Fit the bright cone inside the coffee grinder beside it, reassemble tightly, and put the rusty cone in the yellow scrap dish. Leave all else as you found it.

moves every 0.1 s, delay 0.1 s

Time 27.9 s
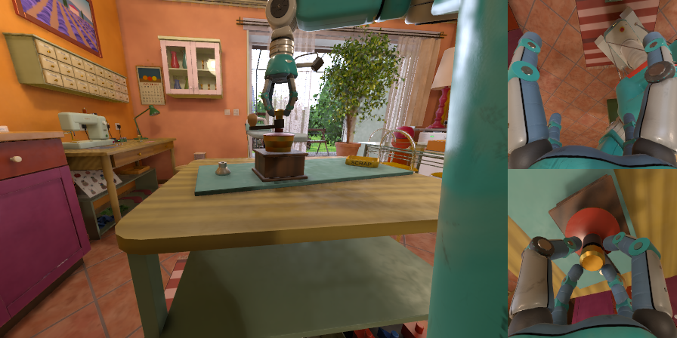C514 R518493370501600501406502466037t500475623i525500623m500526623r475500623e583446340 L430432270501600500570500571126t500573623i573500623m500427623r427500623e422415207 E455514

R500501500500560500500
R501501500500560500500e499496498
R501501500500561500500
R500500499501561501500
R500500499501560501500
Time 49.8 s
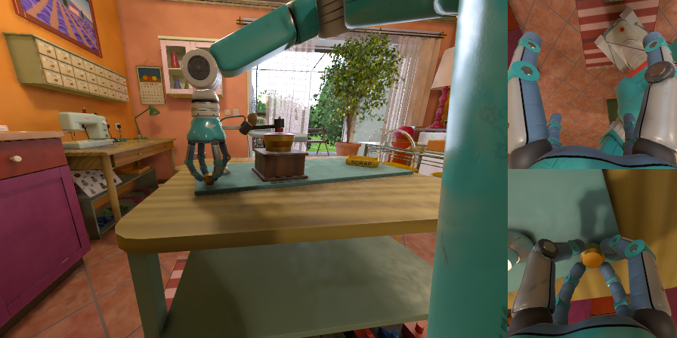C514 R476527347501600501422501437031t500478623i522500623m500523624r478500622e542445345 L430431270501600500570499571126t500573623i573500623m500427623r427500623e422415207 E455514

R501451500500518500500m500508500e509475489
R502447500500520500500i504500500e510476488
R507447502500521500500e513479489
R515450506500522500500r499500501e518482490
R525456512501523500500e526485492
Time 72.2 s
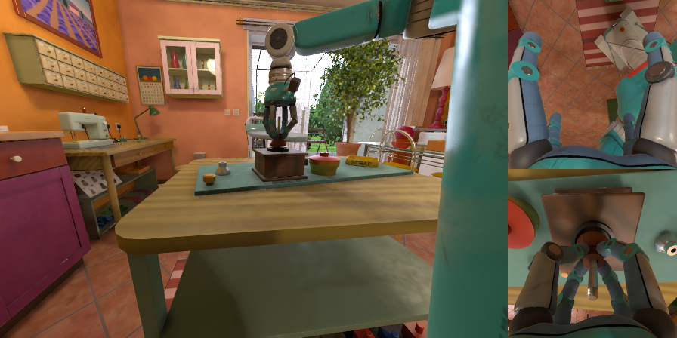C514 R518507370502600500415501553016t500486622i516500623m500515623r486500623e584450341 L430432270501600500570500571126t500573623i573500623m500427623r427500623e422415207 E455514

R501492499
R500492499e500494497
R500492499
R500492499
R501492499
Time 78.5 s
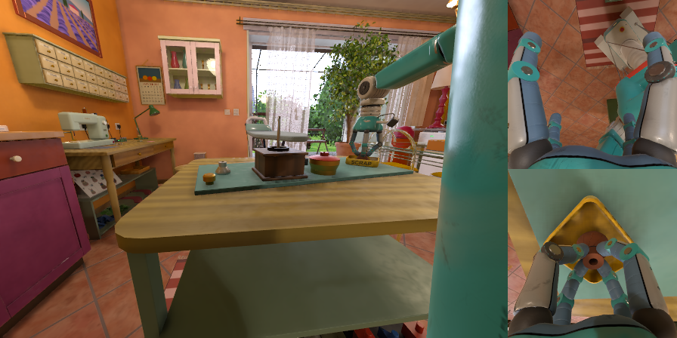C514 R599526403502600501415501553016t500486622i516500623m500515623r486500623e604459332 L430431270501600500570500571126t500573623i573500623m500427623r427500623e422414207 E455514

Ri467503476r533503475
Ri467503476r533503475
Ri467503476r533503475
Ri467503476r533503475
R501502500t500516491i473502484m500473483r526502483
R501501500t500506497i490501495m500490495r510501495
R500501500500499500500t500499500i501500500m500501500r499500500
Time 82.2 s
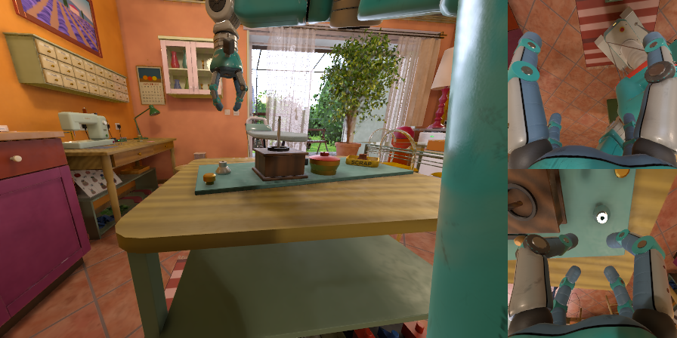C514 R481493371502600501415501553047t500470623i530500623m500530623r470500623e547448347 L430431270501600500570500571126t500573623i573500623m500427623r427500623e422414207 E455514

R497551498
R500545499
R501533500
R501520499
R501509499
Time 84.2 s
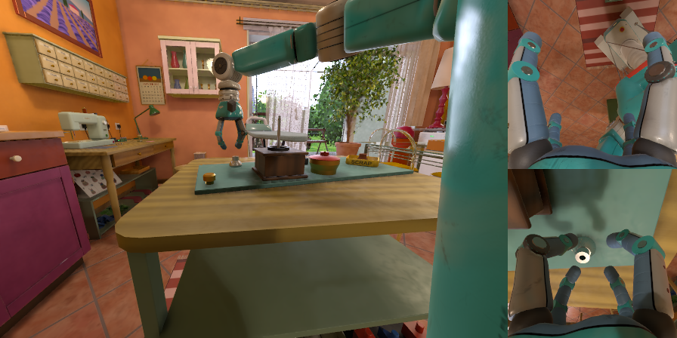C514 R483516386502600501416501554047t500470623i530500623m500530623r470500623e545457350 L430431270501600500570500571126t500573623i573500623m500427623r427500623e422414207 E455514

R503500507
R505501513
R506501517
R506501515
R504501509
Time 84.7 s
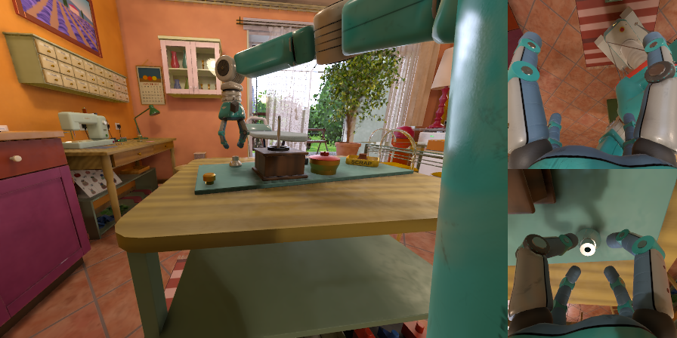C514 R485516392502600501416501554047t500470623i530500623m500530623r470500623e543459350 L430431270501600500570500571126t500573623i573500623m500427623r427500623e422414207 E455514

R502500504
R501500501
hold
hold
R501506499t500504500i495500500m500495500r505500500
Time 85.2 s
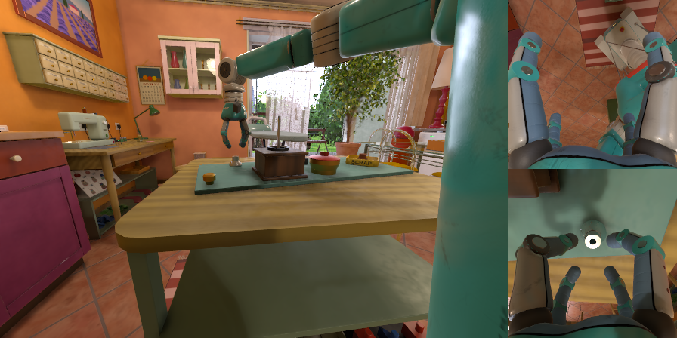C514 R486516394502600501416501554047t500470623i530500623m500530623r470500623e543459350 L430431270501600500570500571126t500573623i573500623m500427623r427500623e422414207 E455514

R501513499
R501521500t500504500i495500500m500495500r505500500
R501525500t500504501i495500500m500495500r506500500
R500521499t500504501i495500500m500495500r505500500
R500514499t500504500i495500500m500495500r506500500
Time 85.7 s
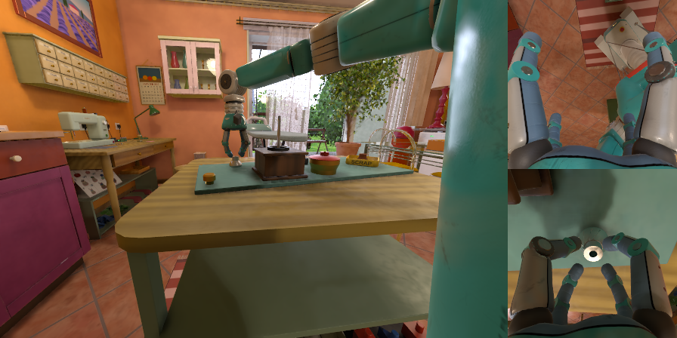C514 R486526394502600501416501554034t500476623i523500623m500523623r477500623e543464351 L430431270501600500570500571126t500573623i573500623m500427623r427500623e422414207 E455514

Rt500506500i495500500m500495500r506500500
R501502499t500506500i495500500m500495500r506500500
Rt500505500i495500500m500495500r506500500
Rt500506500i495500500m500494500r506500500
Rt500506500i497500500m500494500r501500500
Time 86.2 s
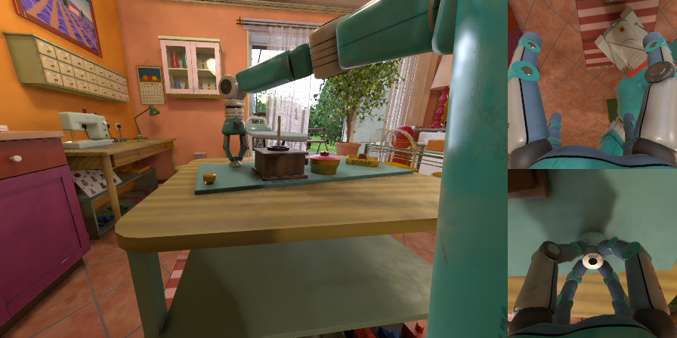C514 R486527394502600501416501554020t500484624i517500624m500517624r484500624e543464351 L430431270501600500570500571126t500573623i573500623m500427623r427500623e422414207 E455514

Rt500501499m500498499r504500498
Rt500507496i488500494m500488494r514500493
Rt500514492i478500488m500479487r523500487
R501495500t500518489i473500483m500474483r527500483
R501487499
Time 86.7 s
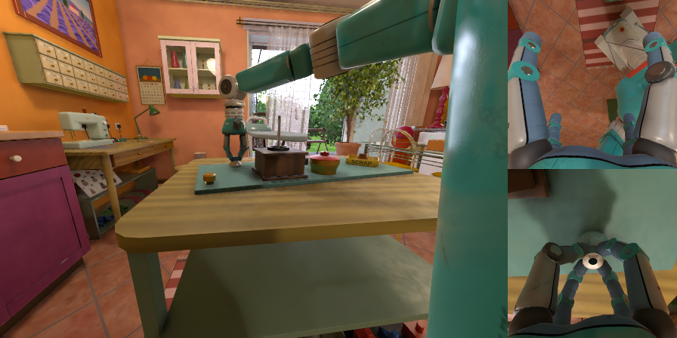C514 R486527394502600501416501554016t500485623i516500623m500515623r485500623e543464351 L430431270501600500570500571126t500573623i573500623m500427623r427500623e422414207 E455514

R502475498e502484497
R504464496
R509455493
R514452489
R521453485
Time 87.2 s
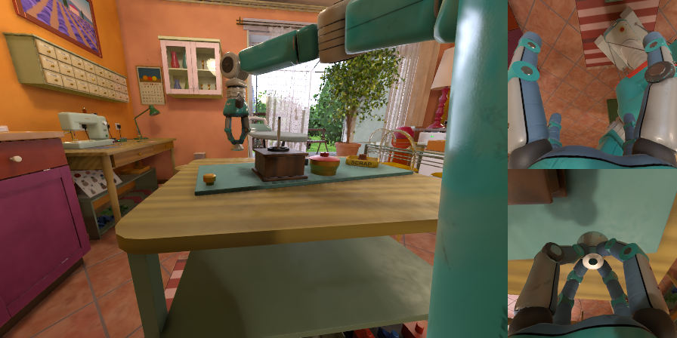C514 R489508391502600501416501554016t500486623i516500623m500515623r485500623e548455349 L430432270501600500570500571126t500573623i573500623m500427623r427500623e422415207 E455514

R526457481
R531462477e536480490
R534466475e537482489
R536470473e540488488
R537474472e539493488
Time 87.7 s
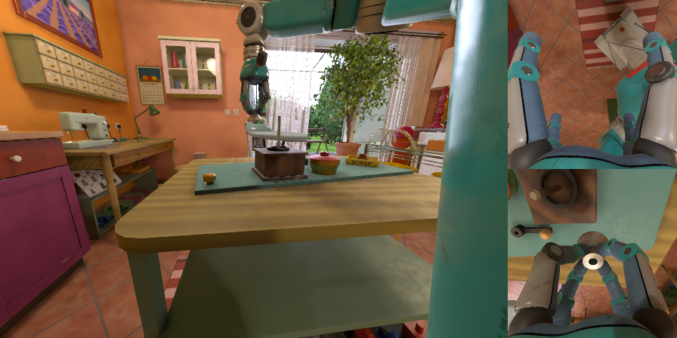C514 R505488380501600501416500554016t500486623i516500623m500515623r485500623e568446345 L430431270501600500570500571126t500573623i573500623m500427623r427500623e422414207 E455514

R535481474e535497488
R529489478e530500489
R519499486
R510506493
R504507497
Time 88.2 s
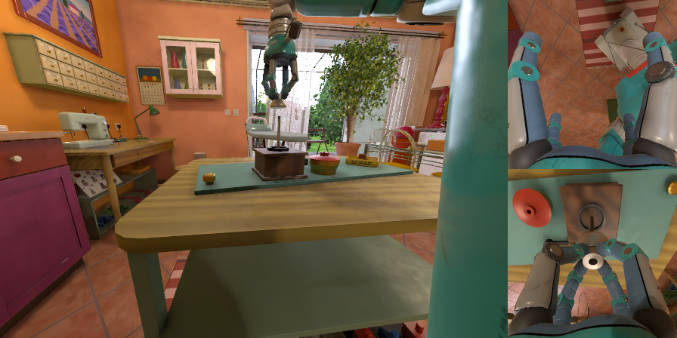C514 R518483370501600501416501554016t500486623i516500623m500515623r485500623e582447341 L430431270501600500570500571126t500573623i573500623m500427623r427500623e422414207 E455514

hold
R500500499
hold
hold
R501504499
R501508499
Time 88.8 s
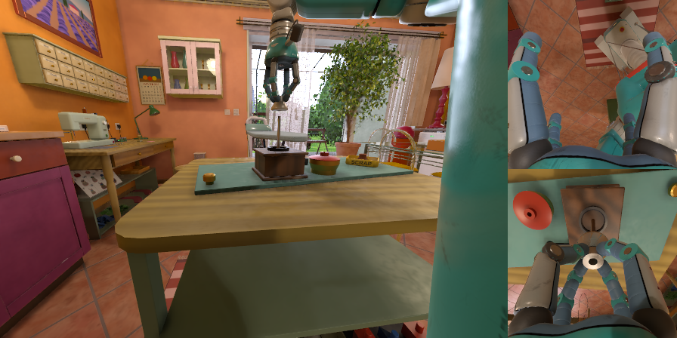C514 R518485370502600501416501554016t500486623i516500623m500515623r485500623e582447341 L430431270501600500570500571126t500573623i573500623m500427623r427500623e422414207 E455514

R501509500
R501508500
R501507499
R501506499
R500504499
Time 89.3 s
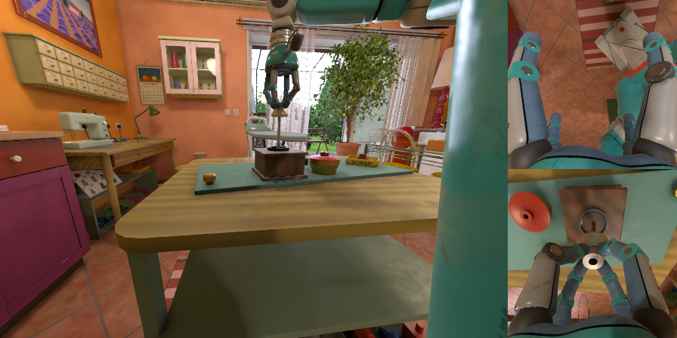C514 R519489370502600501416501554016t500486623i516500623m500515623r485500623e583448341 L430431270501600500570500571126t500573623i573500623m500427623r427500623e422414207 E455514

hold
hold
hold
R501506500
R501513500
R501521499
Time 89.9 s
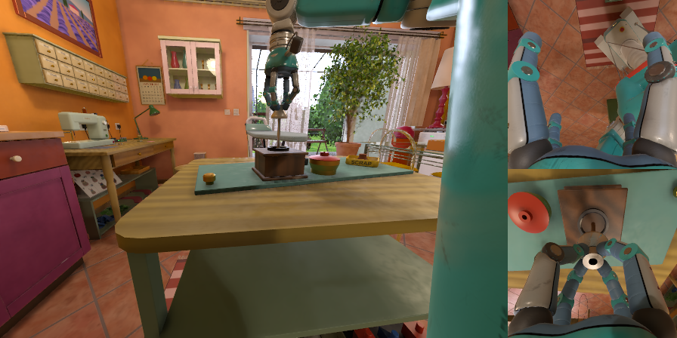C514 R519491370502600501416501554016t500486623i516500623m500515623r485500623e583449341 L430431270501600500570499571126t500573623i573500623m500427623r427500623e422414207 E455514

R501525499
R501528499
R501528500
R501526500
R501522499
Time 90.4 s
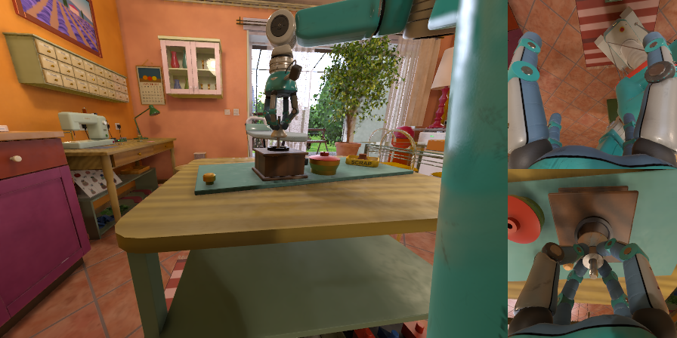C514 R519504370502600501416501554016t500486623i516500623m500515623r485500623e584452342 L430431270501600500570500571126t500573623i573500623m500427623r427500623e422414207 E455514

R501516499
R500510500
hold
hold
R501501499
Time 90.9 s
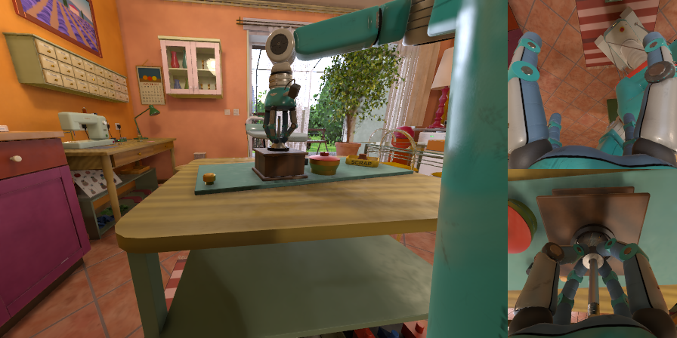C514 R519510370501600501416501554016t500486623i516500623m500515623r485500623e584453342 L430431270501600500570500571126t500573623i573500623m500427623r427500623e422414207 E455514

hold
Rt500512493i480501488m500481489r520501488
R500501499500499500500t500504498i493500497m500493497r507500497
Rt500499500i501500500m500501500r499500500
R501500500t500498500i502500500m500502500r498500500
R501499500t500497500i503500500m500503500r497500500
R501494500t500496500i504500500m500504500r496500500
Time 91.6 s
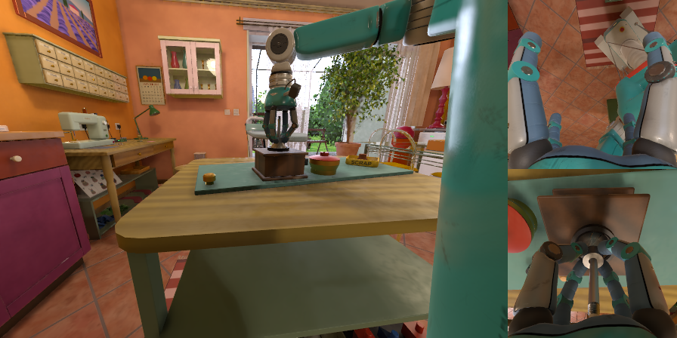C514 R519510370502600501415501553022t500483623i519500624m500518623r483500624e585453342 L430431270501600500570500571126t500573623i573500623m500427623r427500623e422414207 E455514

R500486499t500489500i511500500m500511500r488500500
R500474499t500481500i518500500m500519500r481500500
R501465499t500476500i524500500m500525500r475500500e498490497
R501463499t500473500i527500500m500527500r472500500e497489497
R503468499t500478500i523500499m500523499r476500499e498491497
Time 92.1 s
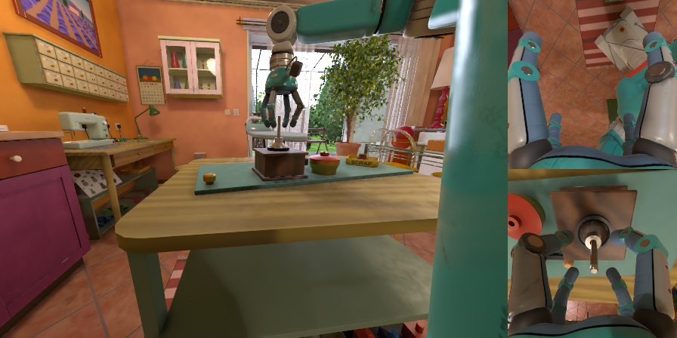C514 R519496370501600501415501553073t500456624i543500624m500543624r458500624e584450341 L430431270501600500570500571126t500573623i573500623m500427623r427500623e422414207 E455514

R512485501m500515499
R524502503i508500499
R536517504
R543526504
R545532504
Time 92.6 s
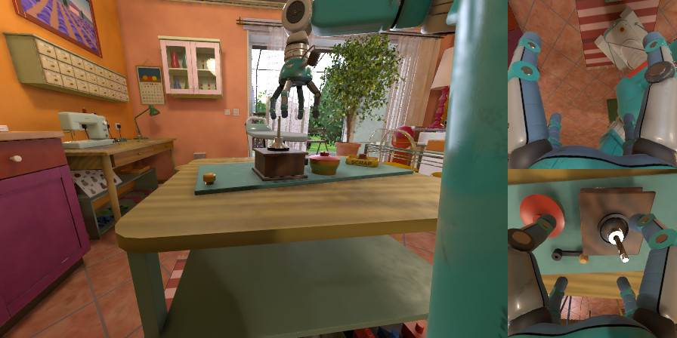C514 R533497372501600501415501553101t500442623i558500623m500557623r442500623e594453336 L430431270501600500570500571126t500573623i573500623m500427623r427500623e422414207 E455514

R544533504
R540533504
R535530504500501500500
R523524502
R513516501
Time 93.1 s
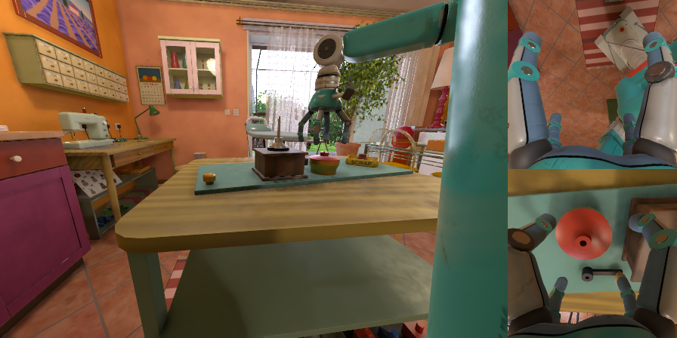C514 R552513374501600500416501554101t500442623i558500623m500557623r442500623e607458328 L430431270501600500570500571126t500573623i573500623m500427623r427500623e422414207 E455514

R505508500
R502503500
hold
hold
R500507500
R500513500
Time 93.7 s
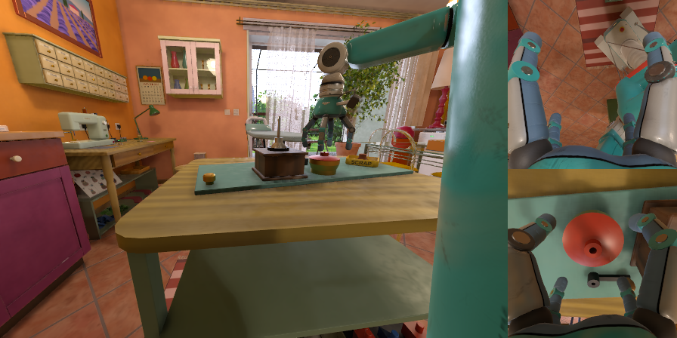C514 R553515375502600501416501554101t500442623i558500623m500557623r442500623e607458328 L430431270501600500570500571126t500573623i573500623m500427623r427500623e422414207 E455514

R500520500
R500524500
R501521500
R501514500
R500507500
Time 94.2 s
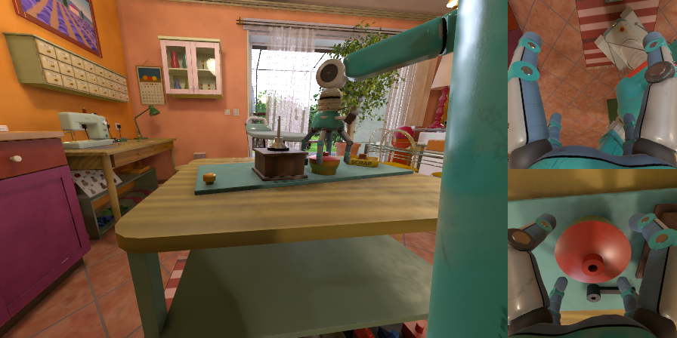C514 R553525375502600500416501554101t500442623i558500623m500557623r442500623e606458329 L430431270501600500570500571126t500573623i573500623m500427623r427500623e422414207 E455514

hold
R500501499
hold
Rt500506500i496500500m500495500r504500500
Rt500507500i495500500m500494500r505500500
R500501499500499500500i495500500r505500500
Rt500502500i495500500m500494500r505500500
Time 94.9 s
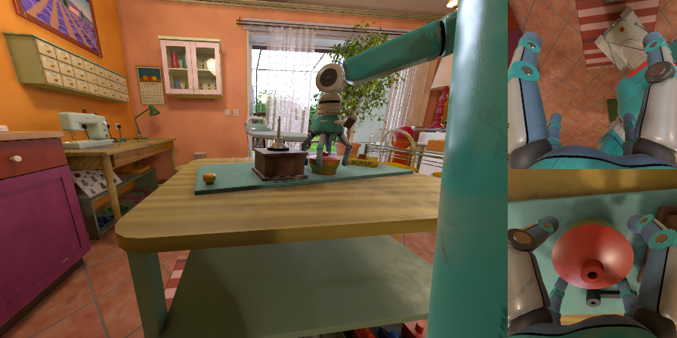C514 R553526375502600501415501553092t500448623i554500623m500553623r446500623e606458329 L430431270501600500570500571126t500573623i573500623m500427623r427500623e422414207 E455514

Ri495500500m500494500r505500500
R501501500i495500500m500494500r505500500
Rt500502500i495500500m500494500r505500500
Rt500503500i495500500m500495500r505500500
Rt500504500i495500500m500500501r505500500
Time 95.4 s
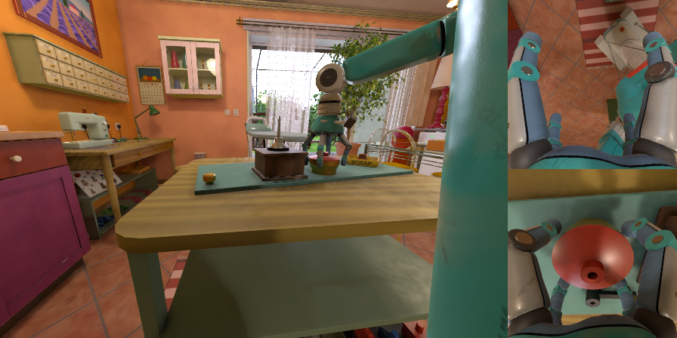C514 R553526375502600501415501553082t500451623i547500623m500546623r453500623e606458329 L430431270501600500570500571126t500573623i573500623m500427623r427500623e422414207 E455514

Rt500504500i499500500r501500500
Rt500502500i495500500m500494500r505500500
Rt500508500i485500499m500484498r515500499
Rt500515498i475500496m500475495r525500496
Rt500517497i473500494m500474494r527500494
R500500499m500475494
R500495499
R500487499t500516498
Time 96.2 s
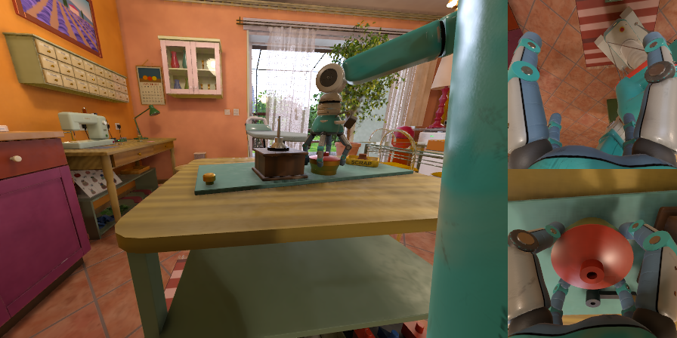C514 R553526375502600500415501553078t500453623i546500623m500544623r455500623e606458329 L430431270501600500570500571126t500573623i573500623m500427623r427500623e422414207 E455514

R500474500
R500461500
R498452499
R495448498
R488447498
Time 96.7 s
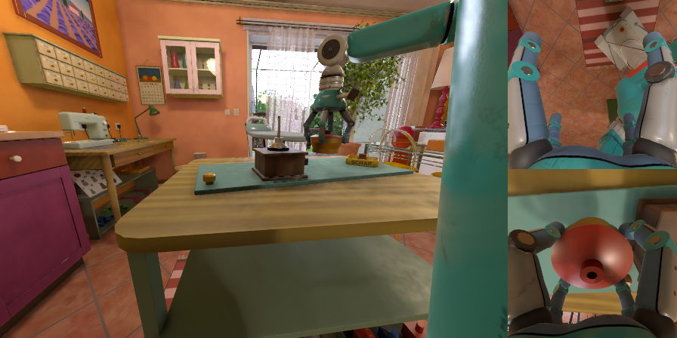C514 R552505375502600501415501553078t500453623i546500623m500544623r455500623e606457328 L430431270501600500570500571126t500573623i573500623m500427623r427500623e422414207 E455514

R481450497
R471456496
R463463494
R456471493e467483518
R453478493e465482516
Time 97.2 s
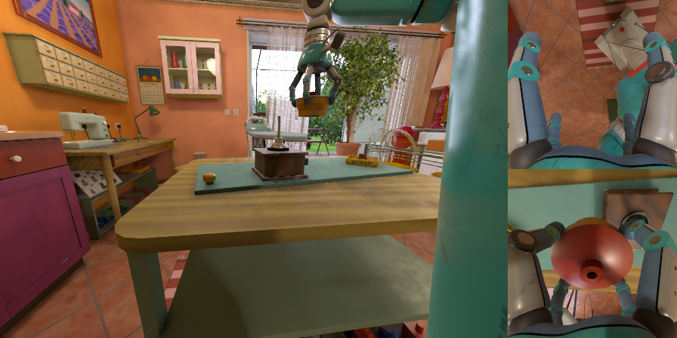C514 R535484372502600500415501553078t500453623i546500623m500544623r455500623e594451336 L430431270501600500570500571126t500573623i573500623m500427623r427500623e422414207 E455514

R455486494e466484513
R461496494i474499495r526499495
R476504496i474499495r526499495
R489508498i474499495r526499495
R498506499i474499495r526499495
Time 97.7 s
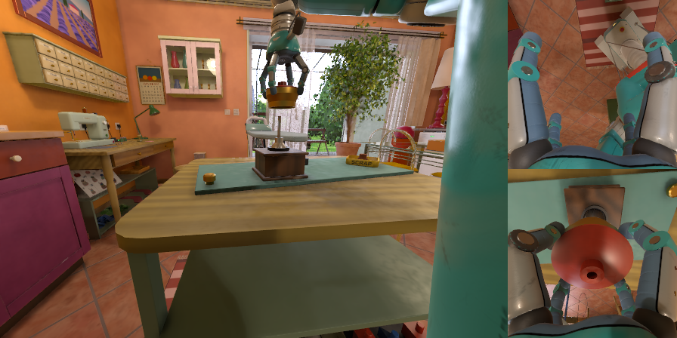C514 R519482370502600501415501553078t500453623i546500623m500544623r455500623e582447341 L430431270501600500570500571126t500573623i573500623m500427623r427500623e422414207 E455514

R500502499i474498495r526498495
Ri474498495r526498495
Ri474498495r526498495
R501500499i474498495r526498495
R501506499i474498495r526498495
R501513499i474498495r526498495
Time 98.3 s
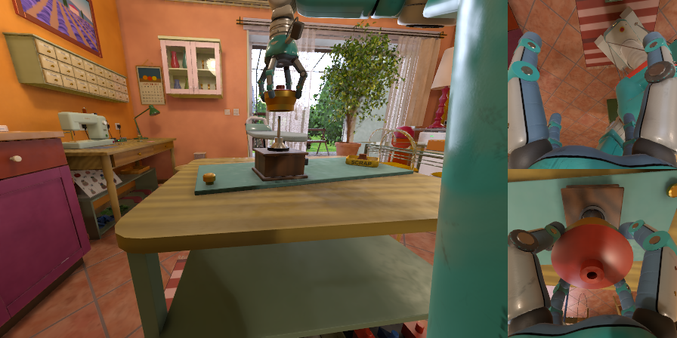C514 R518484370502600501415501553078t500453623i546500623m500544623r455500623e582447341 L430431270501600500570500571126t500573623i573500623m500427623r427500623e422414207 E455514

R501521499500501500500i474498495r526498495
R501526499i474498495r526498495
R501522499i474498495m500476495r526498495
R500514499i474498495r526498495
R500508499i474498495r526498495
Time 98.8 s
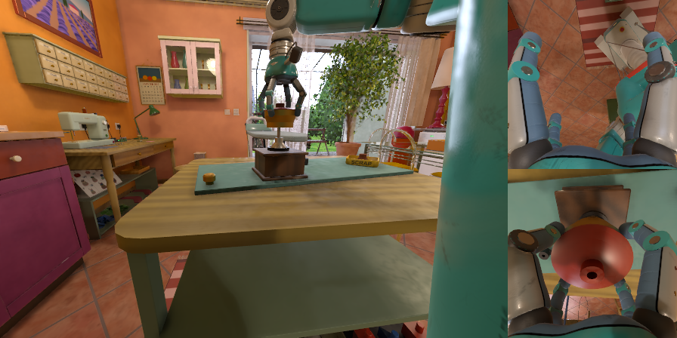C514 R518495370502600501416501554078t500453623i546500623m500544623r455500623e584450341 L430431270501600500570500571126t500573623i573500623m500427623r427500623e422414207 E455514

R501506499i474498495r526498495
R501503500i474498495r526498495
Ri474497495r526497495
R500499499i474497495r526497495
Ri474497494r526497494
R500500499i474497494r526497494
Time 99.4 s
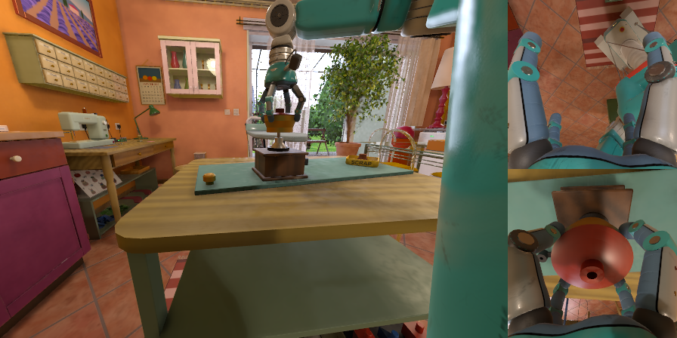C514 R518497370502600501416501554078t500453623i546500623m500544623r455500623e584451341 L430431270501600500570500571126t500573623i573500623m500427623r427500623e422414207 E455514

R501505499i474497495r526497495
R501512499i474497495r526497495
R501519499i474497494r526497494
R501522499i474497494r526497494
R501518499i474497494r526497494
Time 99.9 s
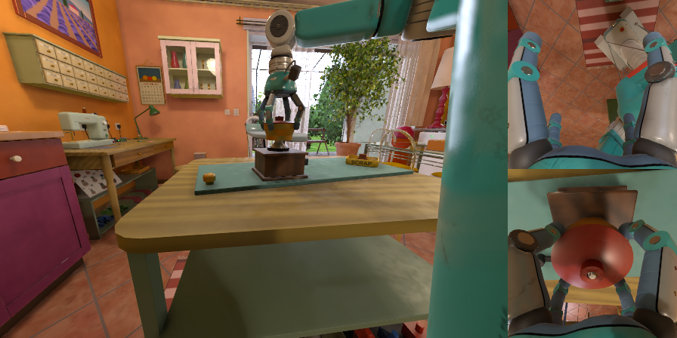C514 R518504370502600501416501554078t500453623i546500623m500544623r455500623e584452342 L430431270501600500570500571126t500573623i573500623m500427623r427500623e422414207 E455514

R501512499i474497494r526497494
R501508499i474497494r526497494
R501507499i474497494r526497494
Ri474497494r526497494
Ri474496494r526496494
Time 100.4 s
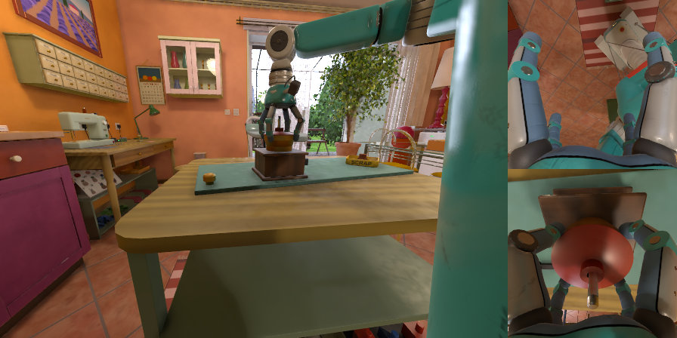C514 R519509370501600501416501554078t500453623i546500623m500544623r455500623e585453342 L430431270501600500570500571126t500573623i573500623m500427623r427500623e422414207 E455514

Ri474496494r526496494
Ri474496494r526496494
R500501499t500512499i480497497m500481497r520497497
R500501499500499500500t500504500i493499500m500494500r507499500
Rt500499500i501500500m500501500r499500500
R501500500t500498500i502500500m500502500r498500500
Rt500497500i503500500m500503500r497500500
R501499500t500496500i504500500m500504500r496500500
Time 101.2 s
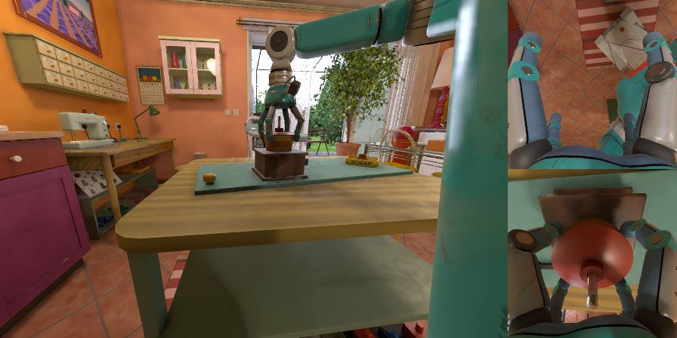C514 R518509370502600501415501553083t500450623i549500623m500547623r452500623e584453342 L430431270501600500570500571126t500573623i573500623m500427623r427500623e422414207 E455514

R501498499t500491500i510500500m500512500r490500500
R500493499t500493500m500510500
R500486499t500496500i506500500
R500474500e498490497
R501464500
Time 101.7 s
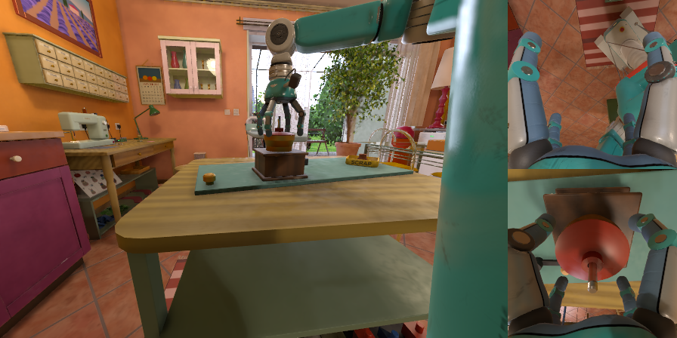C514 R518502370501600501415501553101t500442623i558500623m500557624r443500623e584452342 L430431270501600500570500571126t500573623i573500623m500427623r427500623e422414207 E455514

R502461501
R506467504
R515480515
R525493526
R533505535
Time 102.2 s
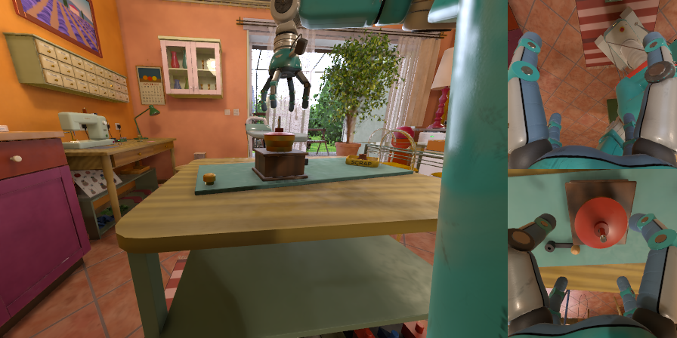C514 R524488377501600500415501553101t500442623i558500623m500557624r442500623e585450341 L430431270501600500570499571126t500573623i573500623m500427623r427500623e422414207 E455514

R536514538
R536521538
R534527536
R529535531
R524541525
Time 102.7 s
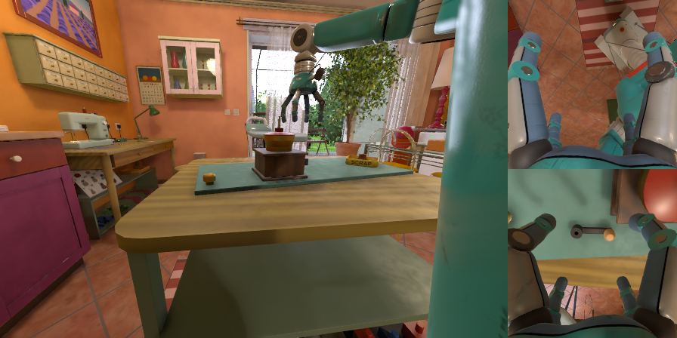C514 R542500396502600500415501553101t500442623i558500623m500557624r442500623e587454341 L430431270501600500570499571126t500573623i573500623m500427623r427500623e422414207 E455514

R517545517501501500500e500506502
R510544510
R504533504
R502521501
R501510500
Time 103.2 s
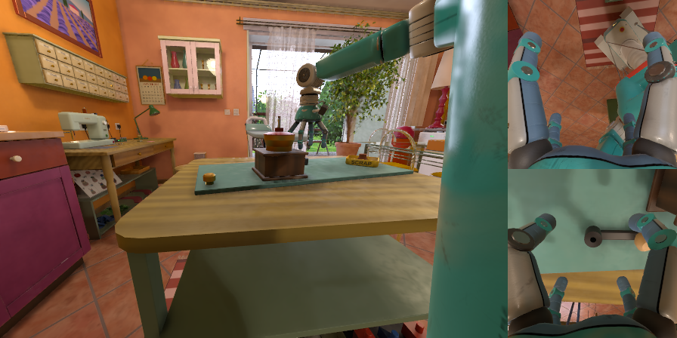C514 R547519402502600500416501554101t500442623i558500623m500557624r442500623e587458342 L430431270501600500570500571126t500573623i573500623m500427623r427500623e422414207 E455514

R500504499
R500501499
hold
R500501499t500506500i497500500m500497500r504500500
R500506499t500513500i489500500m500489500r512500500
R501512500t500512500i489500500
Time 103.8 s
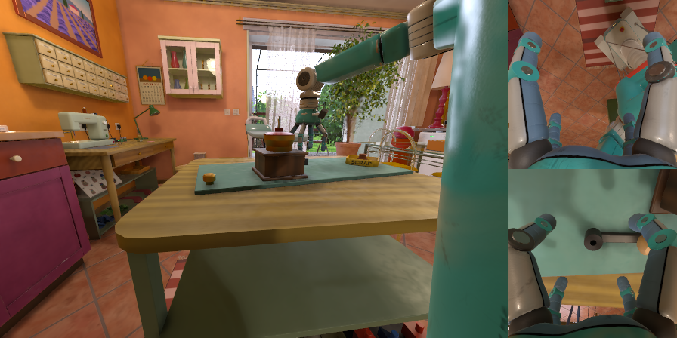C514 R547520402502600501416501553097t500445623i556500623m500556624r444500623e587458343 L430431270501600500570500571126t500573623i573500623m500427623r427500623e422414207 E455514

R501520500i489500500m500489500r512500500
R500524500t500503500i489500500m500489500r512500500
R500521499t500503500i488500500m500489500r512500500
R500514499t500504500i488500500m500488500r512500500
Rt500510500i488500500m500487500r512500500
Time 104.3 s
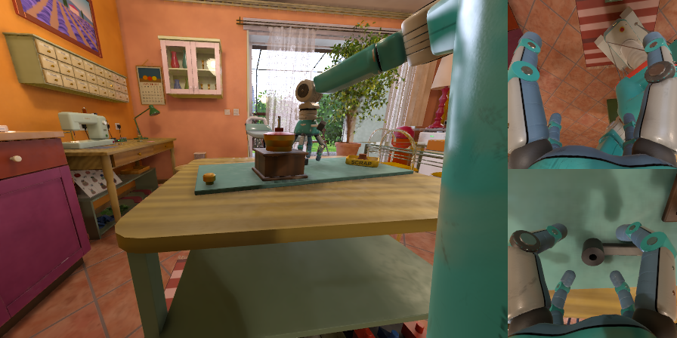C514 R547530402502600500415501553069t500457623i539500624m500539624r463500623e586460344 L430431270501600500570500571126t500573623i573500623m500427623r427500623e422414207 E455514

R501502500t500512500i494500500m500494500r505500500
R501501500t500512500i494500500m500494500r505500500
Rt500503499i494500498m500494498r506500498
Rt500506498i485500496m500485496r514500496
Rt500505500i495500500m500495500r505500500
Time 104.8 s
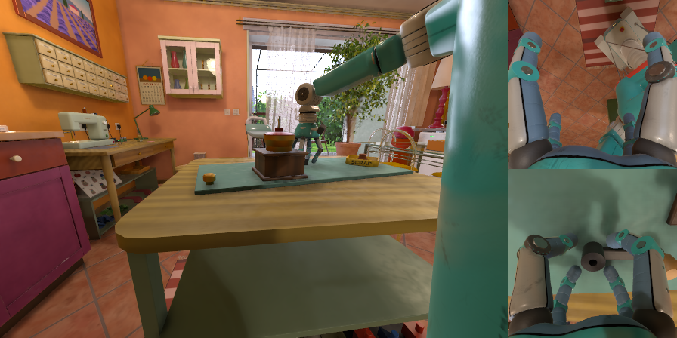C514 R547531402502600501415501553044t500469623i527500623m500527623r474500622e586461344 L430431270501600500570500571126t500573623i573500623m500427623r427500623e422414207 E455514

R500500500500499500500t500504500i498500501m500497501r502500501
Rt500503501i499500502m500499502r501500502
R500501499t500504501i497500501m500496501r503500501
R500501499t500504500i495500500m500495500r504500500
Rt500505500i495500500m500494500r505500500
